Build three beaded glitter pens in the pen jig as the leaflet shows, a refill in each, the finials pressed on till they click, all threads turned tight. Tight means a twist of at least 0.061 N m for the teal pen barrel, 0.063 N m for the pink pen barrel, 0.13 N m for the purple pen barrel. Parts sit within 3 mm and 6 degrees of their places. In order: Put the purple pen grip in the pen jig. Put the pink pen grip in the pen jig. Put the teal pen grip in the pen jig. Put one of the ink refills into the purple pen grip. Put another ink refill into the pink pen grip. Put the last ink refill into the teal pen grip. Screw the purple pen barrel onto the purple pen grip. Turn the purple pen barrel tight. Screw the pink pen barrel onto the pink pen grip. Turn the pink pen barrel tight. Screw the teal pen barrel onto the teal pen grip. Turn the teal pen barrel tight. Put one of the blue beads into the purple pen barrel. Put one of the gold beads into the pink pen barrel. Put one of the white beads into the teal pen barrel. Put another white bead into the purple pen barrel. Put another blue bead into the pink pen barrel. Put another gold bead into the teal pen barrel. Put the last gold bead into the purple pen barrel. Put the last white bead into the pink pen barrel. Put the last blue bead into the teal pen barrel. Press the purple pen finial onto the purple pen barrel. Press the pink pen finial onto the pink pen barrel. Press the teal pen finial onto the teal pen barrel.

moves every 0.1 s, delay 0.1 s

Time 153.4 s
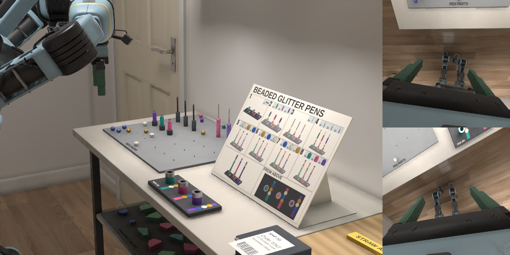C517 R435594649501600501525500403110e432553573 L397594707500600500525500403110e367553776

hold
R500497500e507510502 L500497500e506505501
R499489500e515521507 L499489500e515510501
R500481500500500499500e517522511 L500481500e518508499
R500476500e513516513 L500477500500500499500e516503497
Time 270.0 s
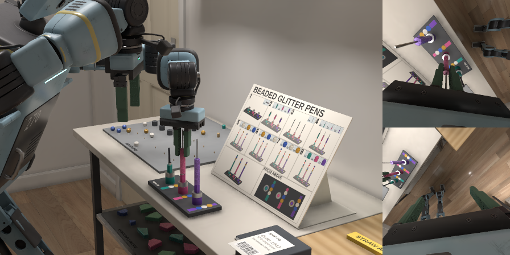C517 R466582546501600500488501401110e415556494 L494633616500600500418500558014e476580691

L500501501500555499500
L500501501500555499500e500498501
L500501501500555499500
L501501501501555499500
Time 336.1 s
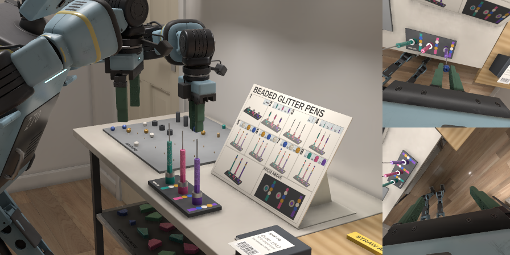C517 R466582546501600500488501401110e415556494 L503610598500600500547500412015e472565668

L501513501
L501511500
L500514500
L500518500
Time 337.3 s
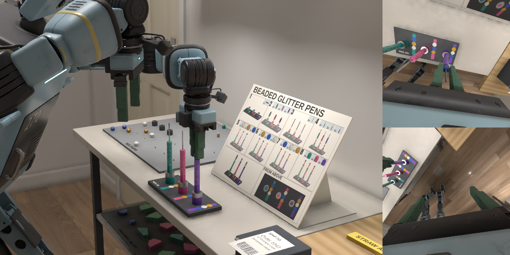C517 R466582546501600500488501401110e415556494 L503628599500600500547500412015e473574669

L500500500500500500513
hold
hold
hold
L500494500
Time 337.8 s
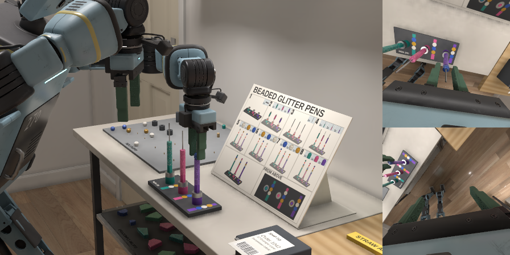C517 R466582546501600500488501401110e415556494 L503628598500600500547500412028e473574669

L500482500e499487500
L500467500e498479498
L500454500e496475497
L498450505e496474503
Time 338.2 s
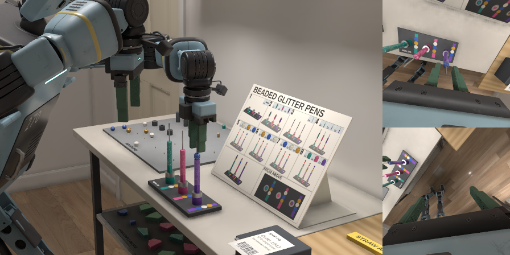C517 R466582546501600500488501401110e415556494 L504618599500600500547500412028e473567669

L496455515e499476513
L493471529
L490495542
L488510549
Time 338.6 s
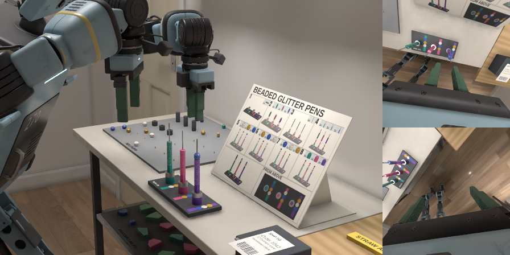C517 R466582546501600501488501401110e415556494 L501602607501600500547500412028e474561681

L487518552
L486518552e499508558
L486518551
L488518551
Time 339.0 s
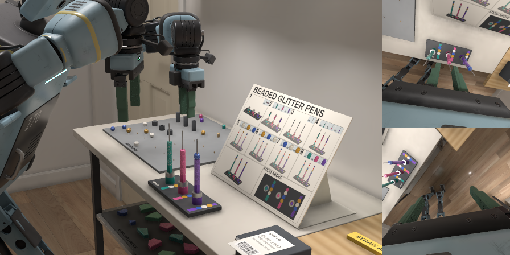C517 R466582546501600501488501401110e415556494 L495609629501600500547499412028e474565705

L490518552
L492518553
L495518552
L498518552e478508546
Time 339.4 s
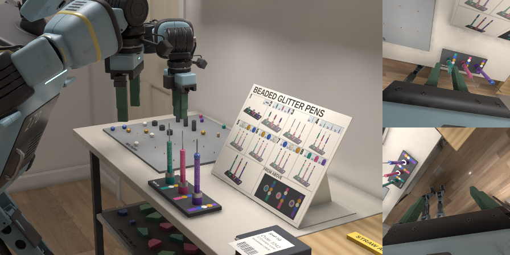C517 R466582546501600501488501401110e415556494 L491617651500600500547500412028e468571727

L500518552
L502517553
L505518553
L508517552
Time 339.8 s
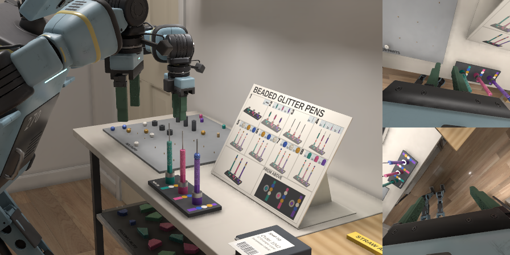C517 R466582546501600501488501401110e415556494 L491624674500600500547500412028e456575745

L510517551
L512517551
L514517551e476503521
L515517551
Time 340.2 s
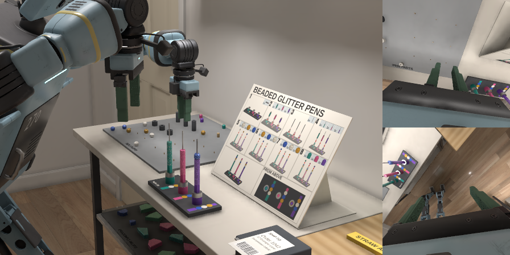C517 R466582546501600501488501401110e415556494 L496632696500600500547500412028e445578756

L515516551
L514517551
L515517551
L515517550
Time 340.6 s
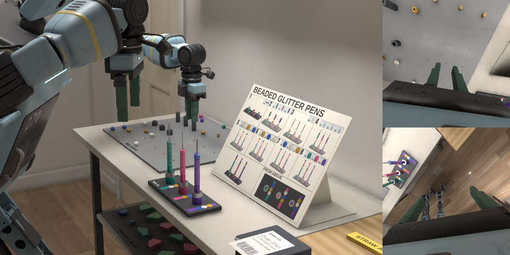C517 R466582546501600501488501401110e415556494 L502639718499600500547500412028e438580761

L515517550
L515516550e495501503
L515516550e498501501
L513517542e501503499
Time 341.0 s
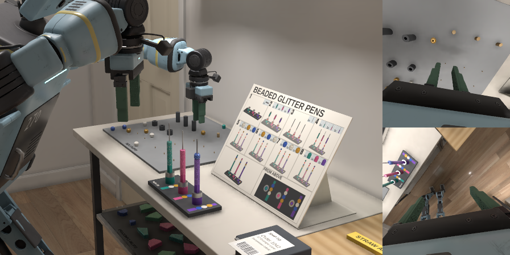C517 R466582546501600500488501401110e415556494 L508646739499600499547500412028e436582762

L508519529
L505515515
L502507505
hold
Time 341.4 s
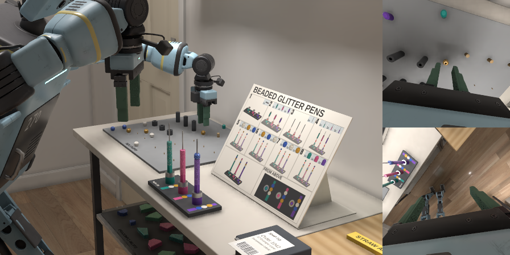C517 R466582546501600500488501401110e415556494 L511653750499600500547500412028e437583761

hold
L500500500
L500505500
L499513499
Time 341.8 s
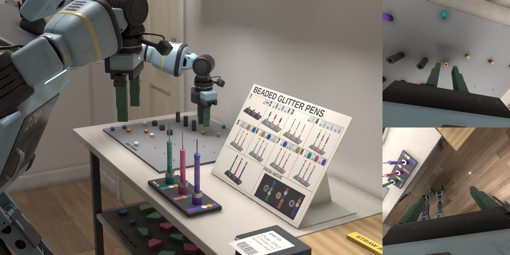C517 R466582546501600500488501401110e415556494 L511653750500600500547500412028e437584761

L498518498
L499517499
L500512500500500499500
hold
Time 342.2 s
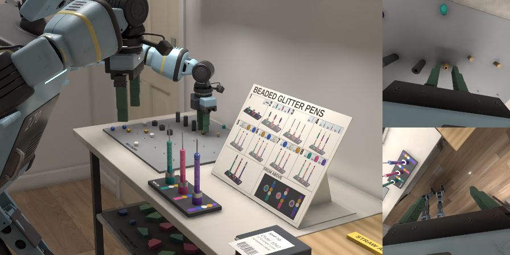C517 R466582546501600500488501401110e415556494 L511660750500600500547500412028e437586761

L500502500
hold
L500500500500500500484
hold
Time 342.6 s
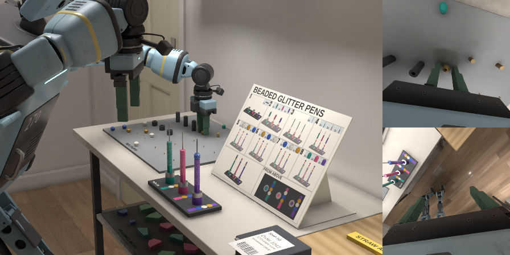C517 R466582546501600500488501401110e415556494 L511661750500600500547500412024e437586761

hold
hold
L499495497
L497485491
